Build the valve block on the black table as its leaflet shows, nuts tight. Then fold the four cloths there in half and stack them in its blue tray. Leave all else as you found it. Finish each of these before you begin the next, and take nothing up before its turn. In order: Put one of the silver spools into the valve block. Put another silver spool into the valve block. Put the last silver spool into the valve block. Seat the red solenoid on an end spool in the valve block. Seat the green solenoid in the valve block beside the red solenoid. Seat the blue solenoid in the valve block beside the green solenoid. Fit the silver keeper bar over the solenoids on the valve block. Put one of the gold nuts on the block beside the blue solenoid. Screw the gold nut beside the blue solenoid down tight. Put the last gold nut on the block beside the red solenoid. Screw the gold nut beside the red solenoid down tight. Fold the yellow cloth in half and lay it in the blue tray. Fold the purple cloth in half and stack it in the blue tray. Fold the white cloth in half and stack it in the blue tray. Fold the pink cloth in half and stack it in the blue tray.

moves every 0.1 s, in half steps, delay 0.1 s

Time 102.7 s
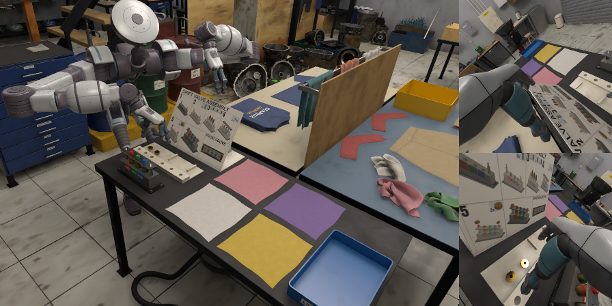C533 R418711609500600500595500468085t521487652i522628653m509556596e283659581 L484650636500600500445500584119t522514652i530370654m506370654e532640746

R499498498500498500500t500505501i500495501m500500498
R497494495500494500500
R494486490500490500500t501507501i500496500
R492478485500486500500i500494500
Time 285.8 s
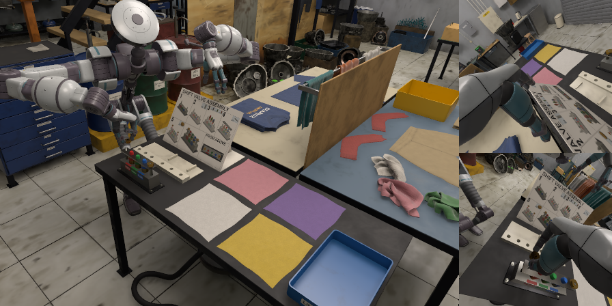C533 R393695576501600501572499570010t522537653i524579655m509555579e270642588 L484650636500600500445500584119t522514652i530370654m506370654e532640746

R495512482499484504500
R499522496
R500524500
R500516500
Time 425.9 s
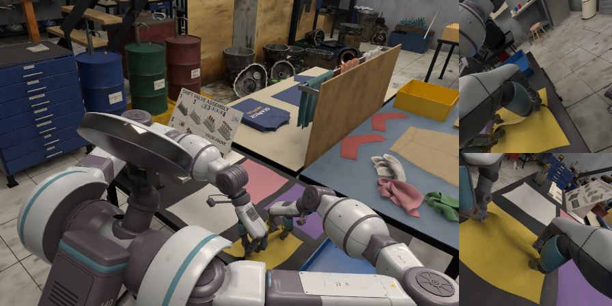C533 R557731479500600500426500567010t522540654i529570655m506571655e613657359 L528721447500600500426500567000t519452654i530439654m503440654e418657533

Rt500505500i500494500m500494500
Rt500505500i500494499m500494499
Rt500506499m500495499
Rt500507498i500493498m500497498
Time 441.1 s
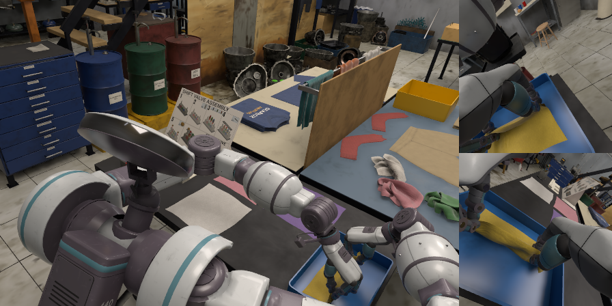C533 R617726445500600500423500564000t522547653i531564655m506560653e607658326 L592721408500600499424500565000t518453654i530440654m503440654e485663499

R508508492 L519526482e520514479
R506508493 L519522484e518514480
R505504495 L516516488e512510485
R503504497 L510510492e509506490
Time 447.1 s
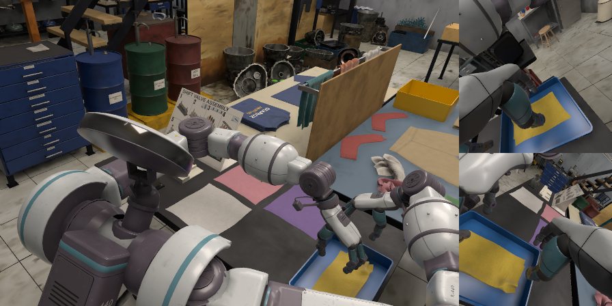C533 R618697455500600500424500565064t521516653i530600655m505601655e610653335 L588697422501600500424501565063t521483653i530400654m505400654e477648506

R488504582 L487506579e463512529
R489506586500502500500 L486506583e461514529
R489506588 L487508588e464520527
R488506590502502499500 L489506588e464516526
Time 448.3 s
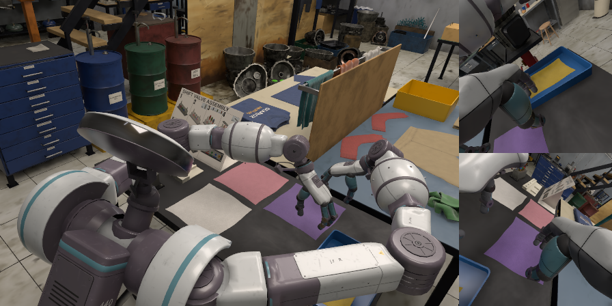C533 R612702505500600499425500566065t521516653i530601655m505601655e611650381 L581701470500600500426501567064t521484653i530400654m505399654e456658521

R493520558 L491522558
R492524562e485508562 L491526558
R491530564e482506559 L490532561
R492534562e481508563 L490532561
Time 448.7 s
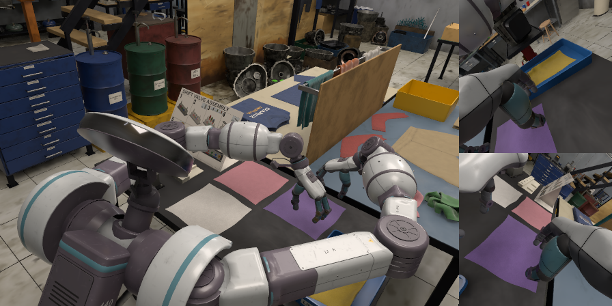C533 R610706517500600499425500566065t521516653i530601655m505601655e608651393 L580705482500600500426500567064t521484653i530400654m505399654e452661522

R493536558e480514559 L491538558
R493536556e479518556 L492538554
R494538552e479520556 L492540552
R493538548e478518550 L494538546
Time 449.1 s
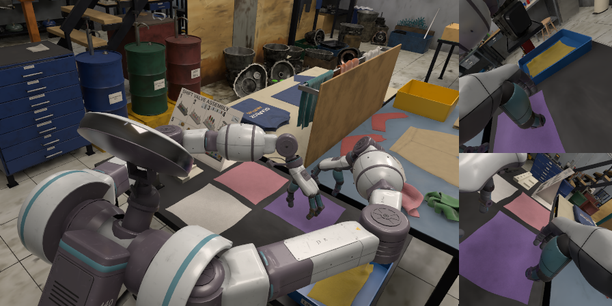C533 R609713529500600499425500566065t521516653i530601655m505601655e604654406 L578713494500600500426500567064t521484653i530400654m505399654e449666524

R493538540e481518540 L493538540
R495534534e482518535 L496534532
R498532524e486518523 L496534522
R498530516e490514514 L499530512
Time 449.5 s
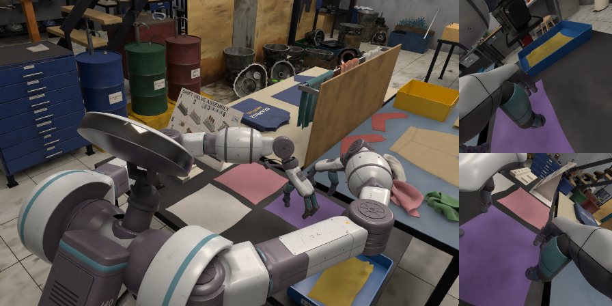C533 R608721537500600499425500566065t521516653i530601655m505601655e600658416 L577720501500600500426500567064t521484653i530400654m505399654e447670524

R498528506e496512507 L498528506
R500528500e499512504 L499526502
R502526501 L500526500
R500524500 L500524500
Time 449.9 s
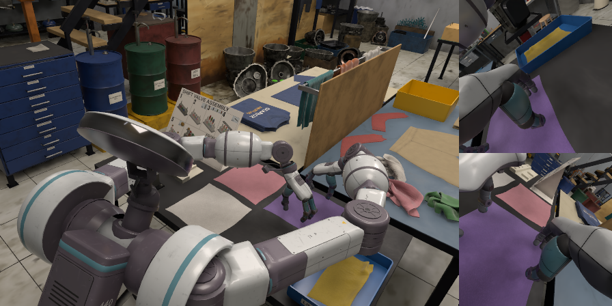C533 R608726538500600500425501566065t521516653i530601655m505601655e599661418 L577726503500600500426500567064t521484653i530400654m505399654e447673524

R500518500 L500518500
R500512500 L500514500
hold
hold
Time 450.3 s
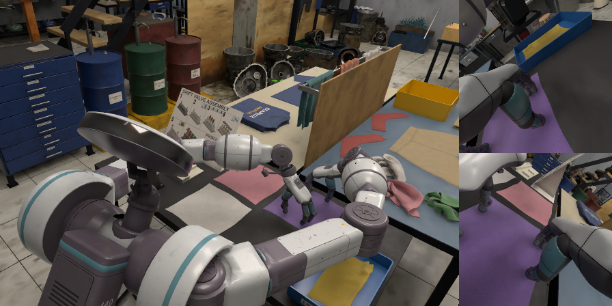C533 R608730538500600500425500566065t521516653i530601655m505601655e598663418 L577730503500600500426500567064t521484653i530400654m505399654e447676523

hold
hold
R497504495 L500502500
R494506492 L500506500
R495508495 L500508500
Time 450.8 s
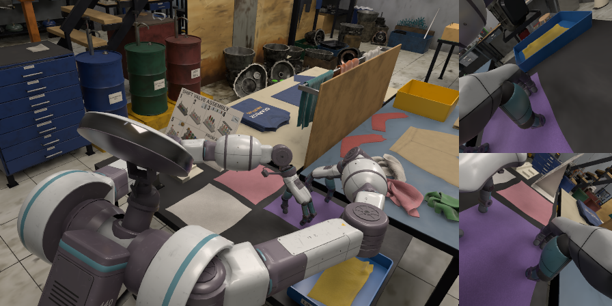C533 R608730538500600500425501566065t521516653i530601655m505601655e599663418 L577730503500600500426500567064t521484653i530400654m505399654e447676523

R499508498 L500508500
R500508500 L500508500
R500508500
R500510500
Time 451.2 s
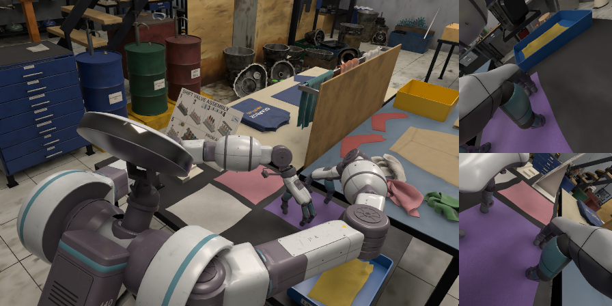C533 R607731537500600500425500567065t521516653i530601655m505601655e599664417 L577731503500600500426500567064t521484653i530400654m505400654e447676523

hold
Lm501500501
hold
R500508500498500499500 Lt501501501
Rm501500499
Ri500500499
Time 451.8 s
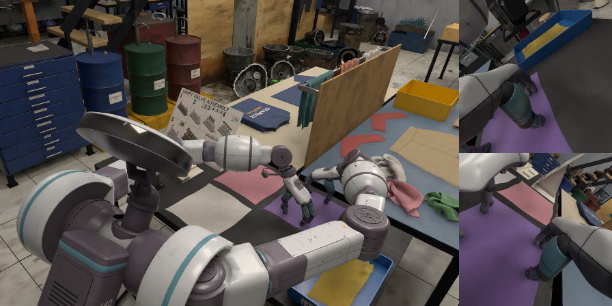C533 R607731537500600500426500567065t521515653i530600655m505601655e599664417 L577730502501600500426500567065t521485653i530400654m506400655e447677523

Rt500506500i500497500m500496500 Lt500496500i500504501m500503500
Ri500495500 Li500505501m500505500
R501508502500500500500m500495500 Li500505500
Rt500504500i500495500m500495500 Lt500496500i500506500m500505500
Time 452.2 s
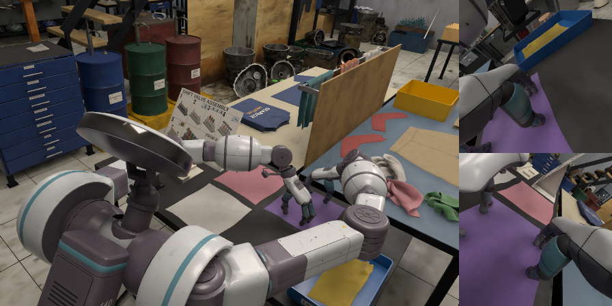C533 R607731537500600500426500567058t521519653i530598655m506597655e599664417 L577730502501600500426500567059t521482654i530403655m506404655e447676523

R502510501t500504500i500495500m500495500 Lt500496500i500506500m499505500
Ri500495500m500495500 Lt500495500i500505500m499505500
Rt500505500i500495500m500495500 Lt500495500i500506500m500505500
Rt500505500i500495500m500495500 Lt500495500i500506500m500505500
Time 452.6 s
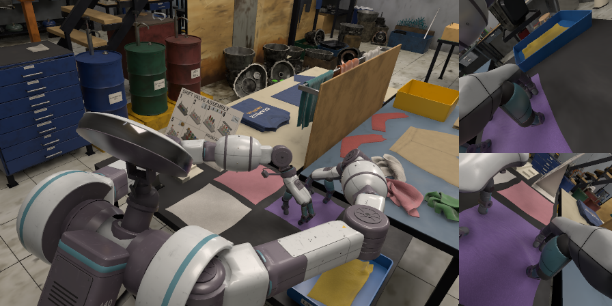C533 R607731537500600500426500567051t521520654i530592655m506591654e599664417 L577730502500600500426500567050t521479654i530409655m505410655e447676523

R501508502t500506500i500495500m500495500 Lt501495500i500506500m500505500
Rt500506499i500495500m500495500 Lt501495500i500506500m500505500
Rt500506499i500495500m500495500 Lt501494500i500506500m500505500
Rt500506500i500495500m500495500 L500508500t500494500i500506500m500505500
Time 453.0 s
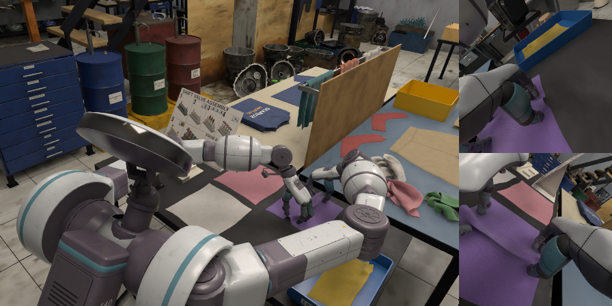C533 R607731537500600500426500567040t521525653i530586654m506585654e599664417 L577730502500600500426500567038t521474654i529416655m506416655e447676523

Rt500504500i500496500m500495500 Lt500494500i500506500m500505500
R502510499t500504500i500496500m500495500 Lt500494500i500506500m500505500
Rt500505500i500496500m500495500 Lt501493500i500506500m500505500
R500508500t500505500i500496500m500495500 Lt501493500i500506500m500505500
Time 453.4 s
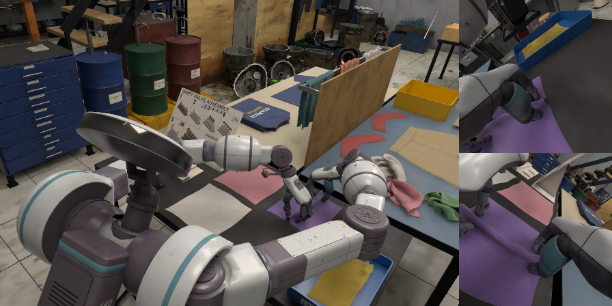C533 R607731537500600500426500567030t521529653i530581654m506579655e599664417 L576730502500600500426500567025t521468654i529424655m506422655e447676523

Rt500506500i500496500m500495500 Lt500493500i500506500m500506500
Rt500507500i500496500m500495500 Lt500493500i500506500m500506500
Rt500507500i500496500m500495500 Lt500493500i500506500m500506500
Rt500508499i500496500m500495500 Lt500493500i500507500m500506500
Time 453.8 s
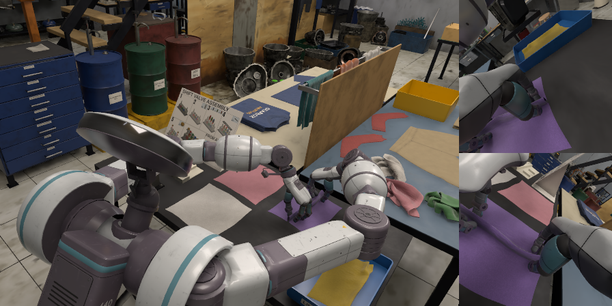C533 R607731537500600500426500567021t521533654i530576654m506572655e599664417 L576730502500600500426500567010t521460654i529431655m506429655e447676523

Rt500508499i500496500m500495500 Lt500493499i500507499m500506499
Rt500508499i500496500m500495500 Lt500493500i500506499m500506500
Ri500495500m500495500 Lt500494500m500505500
R501510502t501505500i500495500m500495500 Lt501492498i500507498m500502499
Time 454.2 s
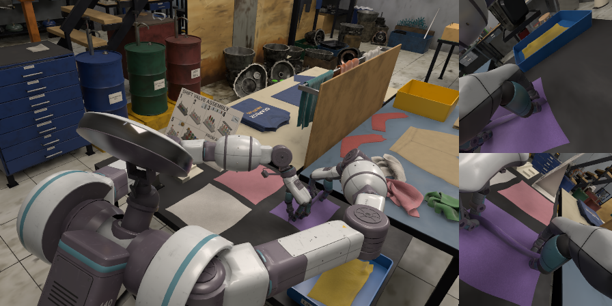C533 R607731537500600500426500567008t521540653i530571654m506566655e599664417 L576730502500600500426500567000t521454654i530436655m506436655e447676523

Rt501505500i500495500m500495500 Lt502478492i499517494m501507496
Rt500505500i500495500 Lt504466485i499524489m501511494
Rt500506500i500495500 Lt505462483i498526488m501511494
R500508500t500507500i500495500 Li499526488m501510495
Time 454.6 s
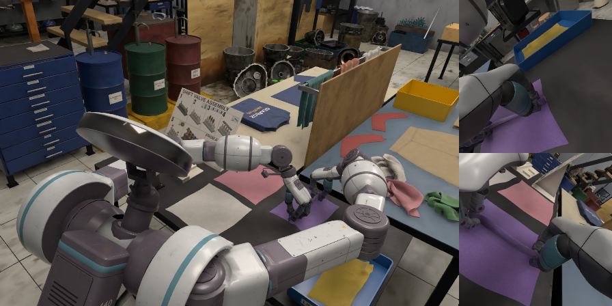C533 R607731537500600500426500567000t522544654i530565655m506561655e599664417 L576730502500600500426500567000t520453654i529436655m506439653e447676523

Rt500508499i500496499
R499510502t500509499 L502510501
Rt501511497i500494498m500498499
Rt502524492i499486495m500494497
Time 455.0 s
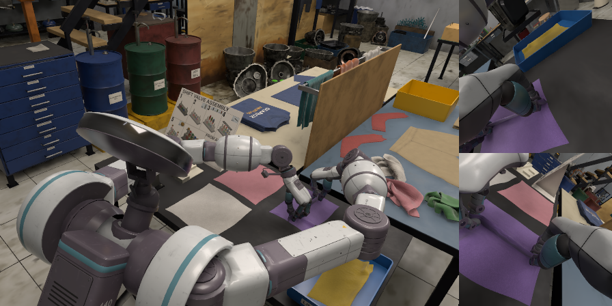C533 R607731537500600500426500567000t521544655i530562655m506561655e599664417 L576730502500600500426500567000t521453654i530437655m506440654e447676523

R501510502t504536485i499479490m501490494 L501508502
Rt505540482i498476489m501490494
hold
L500510500
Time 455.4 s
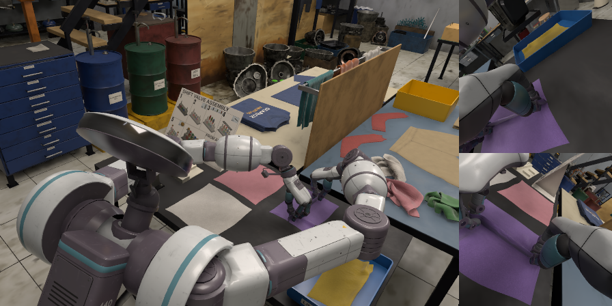C533 R607731537500600500426500567000t521547654i530562655m505559654e599664417 L577730502500600500426500567000t521453654i530437655m506440654e447676523

hold
hold
L500508500
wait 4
L500510500
hold
hold
L500508500
hold
hold
hold
R499504502 L500506500
R499500502 L501502502
R500494500 L501496502
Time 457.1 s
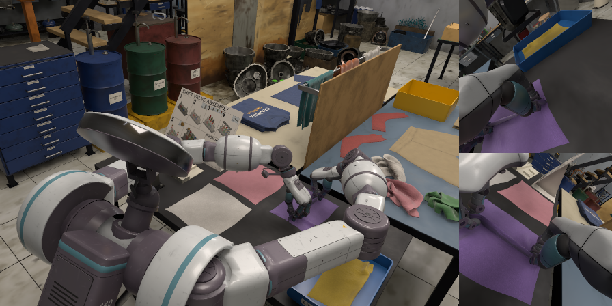C533 R607731537500600500426500567000t521547654i531561655m504558653e599664417 L576730502500600500426500567000t521453654i530437655m506440654e447676523

R502484501 L500488500
R502476501 L499480498
R500472500 L499474498
R500472500 L500472500
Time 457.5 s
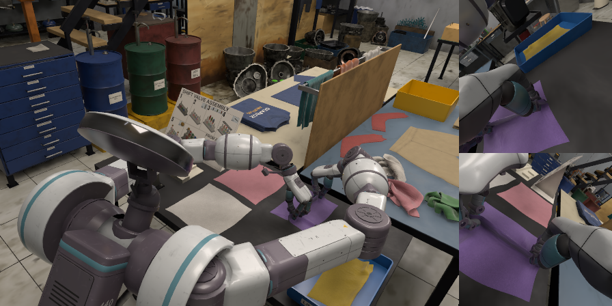C533 R607728537500600500425500567000t521547654i531562655m504558653e599663417 L577728502500600500426500567000t521453654i530437655m506440654e447676523

R500468500 L501468502499500502500
R500458500 L501460502
R500450500e502472499 L500450500e501468502
R500442500e500468500 L499444498e501464504
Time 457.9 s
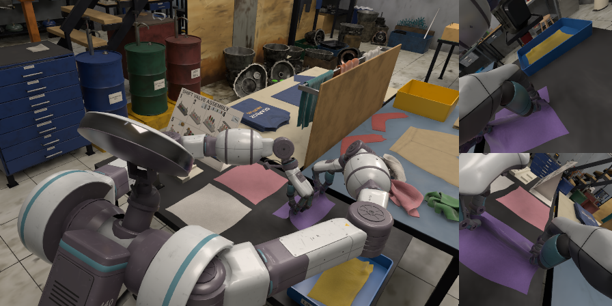C533 R607720537500600500426500567000t521547654i531562655m504558653e600660416 L577720503500600500426500567000t521453654i530437655m506440654e447673523

R500438500e500468500 L500438500e501464502
R500436500e500470500 L500438500e504468501
R500438500e498470499 L502438501e502468501
R500440500e498472501 L500442500e502470501
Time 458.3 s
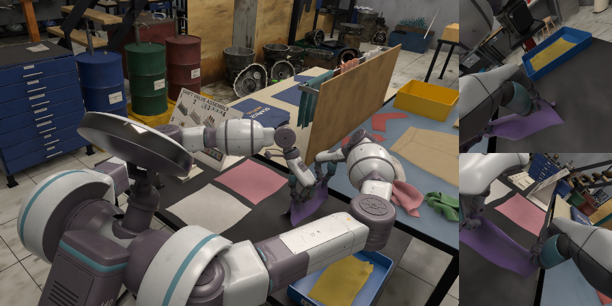C533 R607708537500600500426500567000t521547654i531562655m504558653e600654416 L577708503500600500426500567000t521453654i530437655m506440654e448665524

R500444500e497474503 L500444500e500470500
R500452500 L499450502e500472500
R499460502 L500458500
R500470500 L502470501
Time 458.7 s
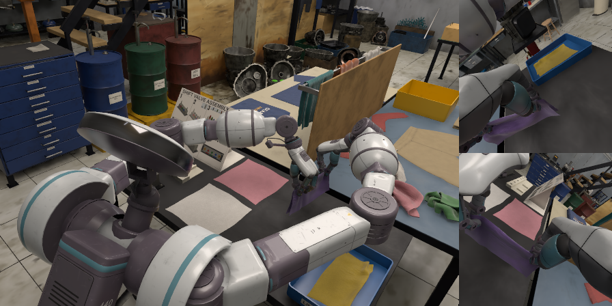C533 R607697537500600500426500567000t521547654i531562655m504558653e599648416 L576697503500600500426500567000t521453654i530437655m506440654e448659524

R502480501 L502480501
hold
hold
hold
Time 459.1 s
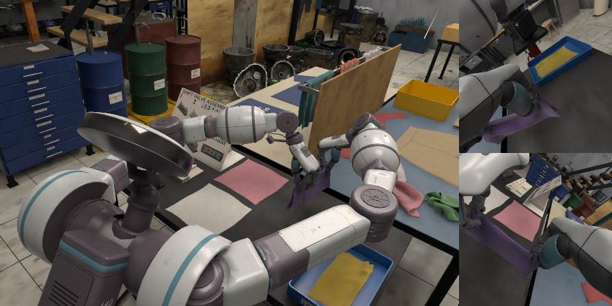C533 R607694537500600500426500567000t521547654i531562655m504558653e599647417 L577694503500600500426500567000t521453654i530437655m506440654e449657524

L500500500
hold
hold
hold
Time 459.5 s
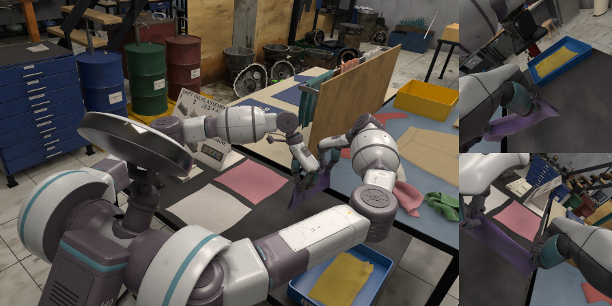C533 R607694537500600500425500567000t521547654i531562655m504558653e599647417 L577694503500600500426500567000t521453654i530437655m506440654e449657524

hold
hold
hold
hold
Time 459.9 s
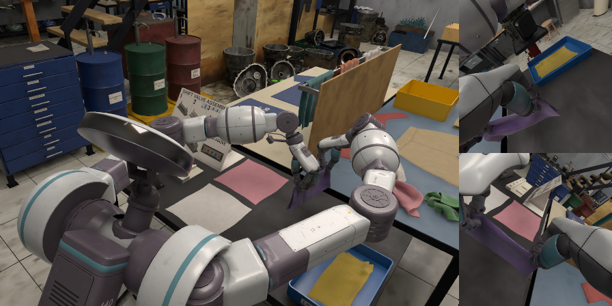C533 R607694537500600500425500567000t521547654i531562655m504558653e599647417 L577694503499600500426500567000t521453654i530437655m506440654e449657524

R499500496 L499500496
R498500491 L498500491
R496498482 L496500482
R494498476 L495500474
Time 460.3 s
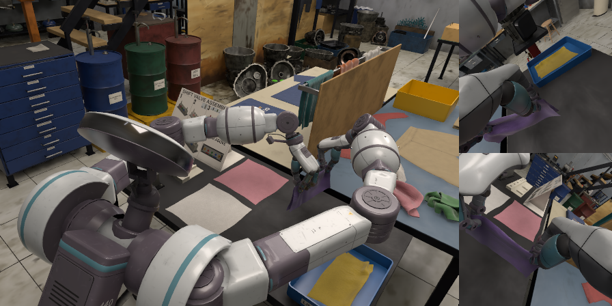C533 R607694536500600500425500567000t521547654i531562655m504558653e600647415 L577694502500600500426500567000t521453654i530437655m506440654e449657524

R492500467 L493500465500498500500
R492500461500498500500e521496454 L493500459e489494503
R492500452e522496448 L490500452e491494504
R491498448e522498442 L489498447e489494503
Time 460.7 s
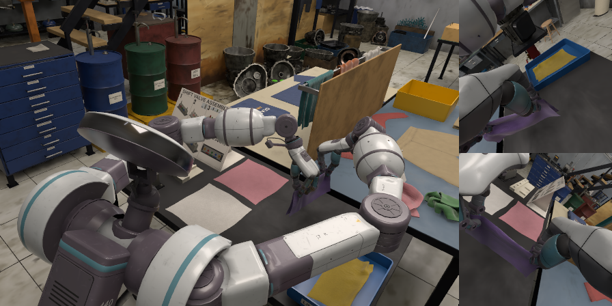C533 R605694529500600500425500566000t521547654i531562655m504558653e603647408 L575694494499600500425500566000t521453654i530437655m506440654e447657525

R491500442e523502436 L491498442498500499500e493496502
R489498439e522500435 L492498438
R489500435499498502500e519502429 L489500433
R491500433e517502428 L490498431
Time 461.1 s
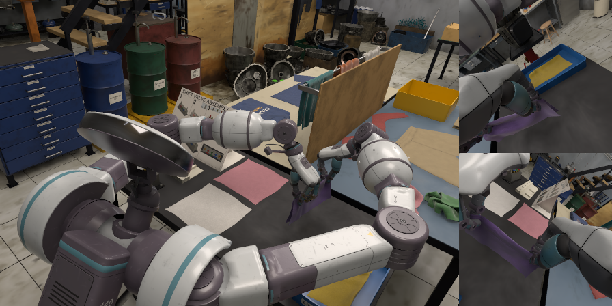C533 R603694517501600500425500566000t521547654i531562655m504558653e608646395 L573694482500600500425500566000t521453654i530437655m506440654e446656525

R492500430e516502426 L490498429500498500500
R492500430e514506431 L491500427
R492500430e512506426 L491500427
R492500430e509504428 L493500428
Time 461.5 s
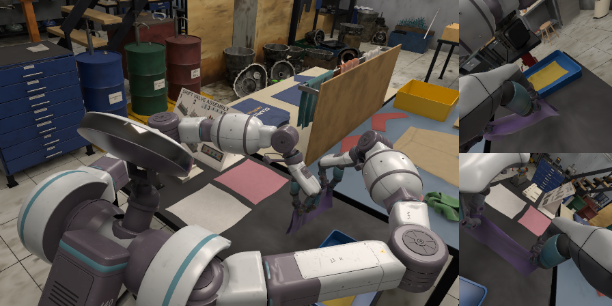C533 R601694503501600500424500565000t521547654i531562655m504558653e611647381 L571694468500600500424500566000t521453654i530437655m506440654e447653525

R496498431e507502429 L494498430
R498500431499498502500e505508435 L495500432
R499500435e503504436 L499500435498498499500
R500500440 L500500438
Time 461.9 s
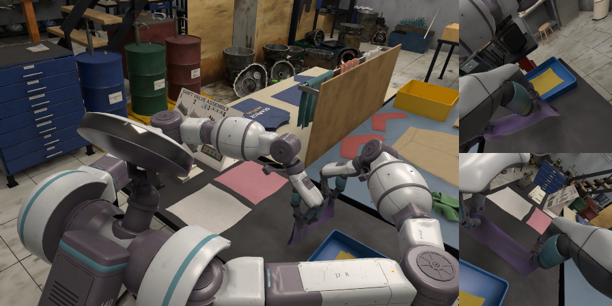C533 R600694489500600501424500565000t521547654i531562655m504558653e612648366 L570694454500600500424500565000t521453654i530437655m506440654e450651523

R502498445 L503498443
R506502446 L504500445
R510502449 L509502451
R511506451 L512506449
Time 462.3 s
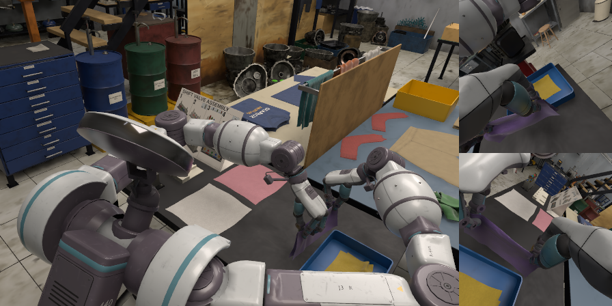C533 R600694478500600501424500565000t521547654i531562655m504558653e612649355 L570693443500600500424500565000t521453654i530437655m506440654e454650521

R511510451 L512512449
R514516450 L512514449
R514518450 L513518452e529496483
R514522454 L514520454
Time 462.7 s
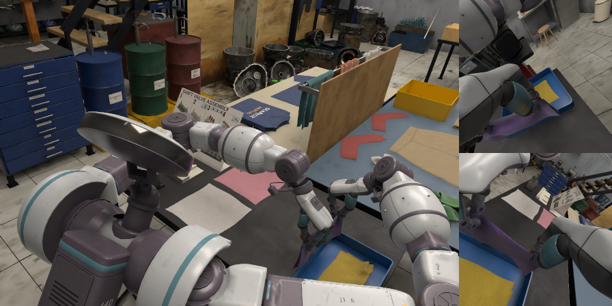C533 R603696468500600501424500565000t521547654i531562655m504558653e611651345 L573696432500600499424500565000t521453654i530437655m506440654e461650518

R514522462 L514522462
R512522470 L512522470
R512522480 L512522480
R510522486 L509522488
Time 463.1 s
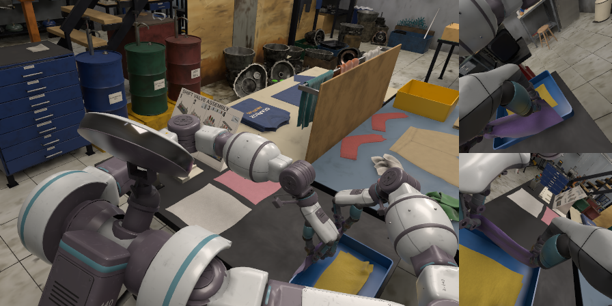C533 R605700460500600500424499565000t521547654i531562655m504558653e610653338 L575700425500600499424500565000t521453654i530437655m506440654e466650514

R511522490 L508522492
R510524492e499500496 L508524492
R510526494e499498496 L510526492
R510526492 L513528491
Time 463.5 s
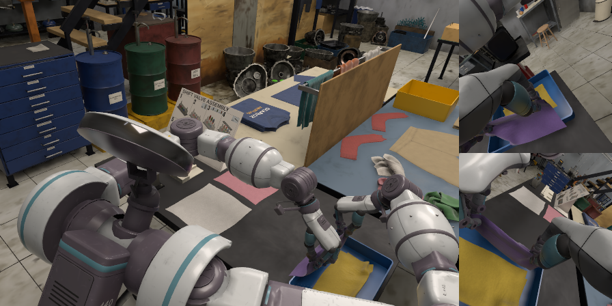C533 R607705458500600500424500565000t521547654i531562655m504558653e610654336 L577705423500600499424500565000t521453654i530437655m506440654e469653513

R516530488 L516530488
R521530485 L519530484
R524532480 L524530480e526508482
R527532478 L527532478
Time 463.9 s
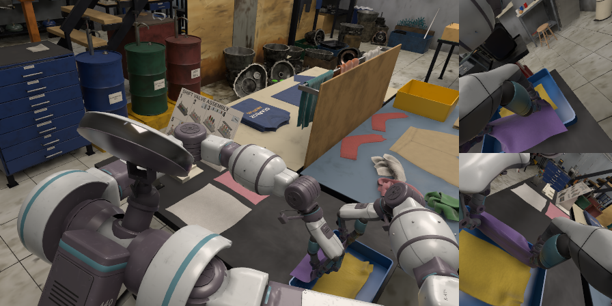C533 R611711456500600500424500565000t521547654i531562655m504558653e609655334 L580711420500600499424500565000t521453654i530437655m506440654e472656511

R527534476 L527534476
R527534476 L527536476
R527534478 L527534478
R526534480 L525534478
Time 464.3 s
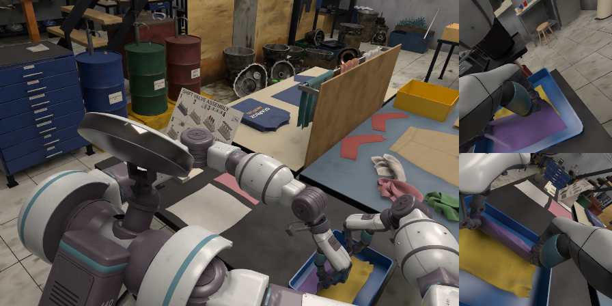C533 R616718451499600500424499565000t521547654i531562655m504558653e609657331 L586718416500600499424500565000t521453654i530437655m506440654e477659506

R524530482 L522532481
R519528482 L519528482e517530482
R516526486 L518524486e515546481
R516524488 L514524485e513544483
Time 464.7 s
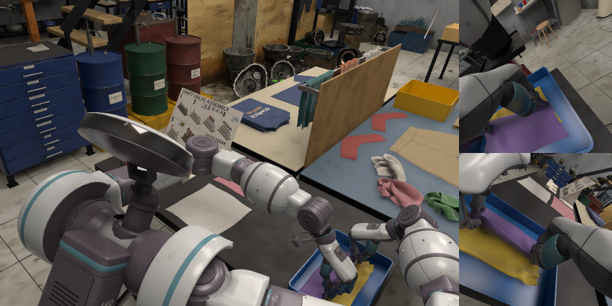C533 R620724447499600500424499565000t521547654i531562655m504558653e608658329 L591724412500600499424500565000t521453654i530437655m506440654e482664502

R513520491 L511520490e509526488
R510514492 L508512494
L503506495
hold
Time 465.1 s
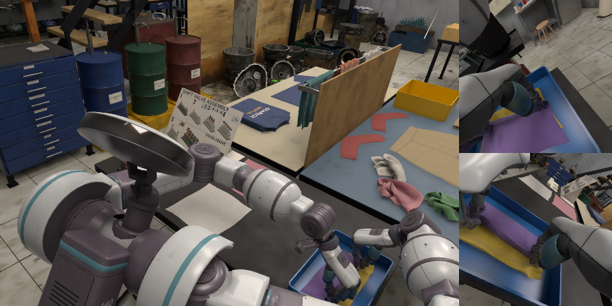C533 R623728445500600500424499565000t522547654i531562655m504558653e608659329 L593727410500600499424500565000t521453654i530437655m506440654e484670499

L500502500
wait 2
L503498497
R502500499 L508498494
R505498497 L513496489
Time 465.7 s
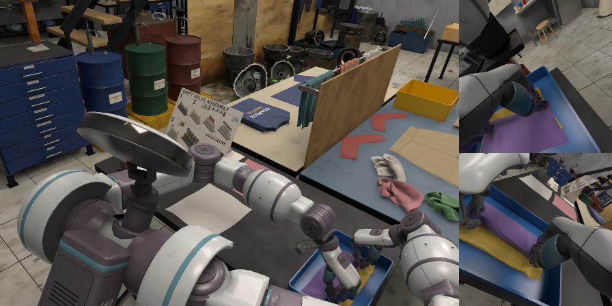C533 R623728445500600500424500565000t522547654i531562655m504558653e608659328 L593727410500600499424500565000t521453654i530437655m506440654e484670499

R507496496 L518496486
R505496495 L516496488
L510498492
L505498497
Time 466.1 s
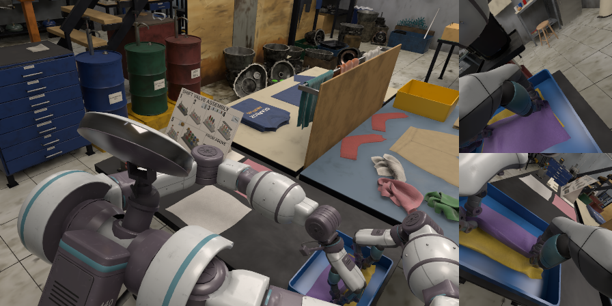C533 R624727444500600500424500565000t521547654i531562655m504558653e608659328 L596727407500600499424500565000t521453654i530437655m506440654e487670496

hold
hold
hold
R502500499t504537483i497477489 Lt505464484i498525489
Rt503525489i498488494m502500498 L502498499t504475490i499514494m500502498
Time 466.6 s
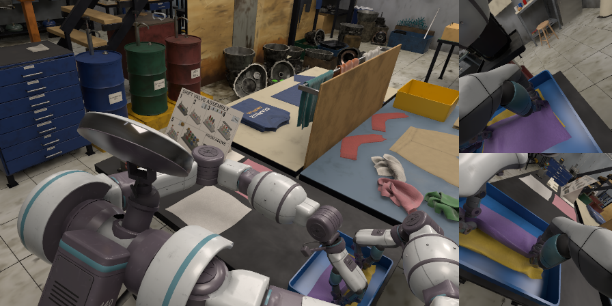C533 R624727444500600500424500565000t521547654i531562655m504558653e608658328 L596726407500600499424500565000t521453654i530437655m506440654e487670496

R503498497t501502497i499508500m500515501 L503498497t502498497i500494499m499487500
R503498497t500484499i499519501m500520501 L505496497t501513499i499482501m499479501
R505498495t500481500i499522499m501523501 L505496497t501518500i499480500m500483500
R505498497t500482501i500518499m501516501 L505496497t500517501i499482499m500486501
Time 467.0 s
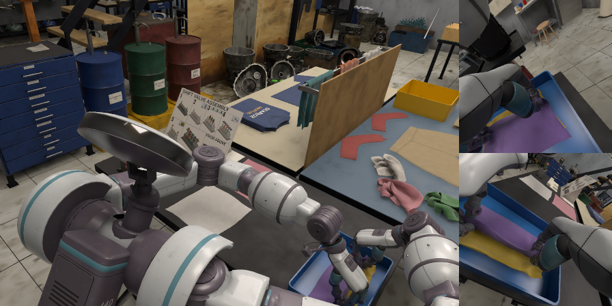C533 R624727444500600500424500565003t521546652i530570655m505570654e608658328 L597726407500600499424500565003t522453652i530431655m506429654e488670495

R505498495t500493500i500507499 L503496495t500507500i500493499m500494500
R505496495t500499500m500502500 L503496495t500501500
R505496495 L505496495m500499500
R505496495 L505496495i500501500
